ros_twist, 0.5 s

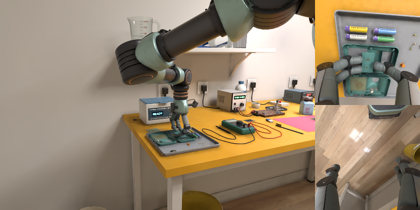R 544 -236 -6, 0 0 -100, 0 100 0, 126, tips 0 -75 146, 12 74 147, -12 74 147. L 387 517 20, 0 0 -100, -70 -72 0, 20, tips 0 20 129, 12 -18 131, -12 -17 131. Camera -399 257 327, 89 41 -22, 42 -91 -1

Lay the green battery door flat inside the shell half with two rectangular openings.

right_twist: {linear: {x: 0.000, y: 0.000, z: 0.000}, angular: {x: 0.00, y: 0.00, z: 0.00}}
right_gripper: {position: 0.126}
right_thumb: {thumb_x: 0.000, thumb_y: 0.000, thumb_z: 0.000}
right_index: {index_x: 0.000, index_y: 0.000, index_z: 0.000}
right_middle: {middle_x: 0.000, middle_y: 0.000, middle_z: 0.000}
left_twist: {linear: {x: 0.000, y: -0.001, z: -0.018}, angular: {x: 0.01, y: 0.01, z: 0.00}}
left_gripper: {position: 0.006}
left_thumb: {thumb_x: 0.000, thumb_y: 0.000, thumb_z: 0.000}
left_index: {index_x: 0.000, index_y: 0.000, index_z: 0.000}
left_middle: {middle_x: 0.000, middle_y: 0.003, middle_z: -0.001}
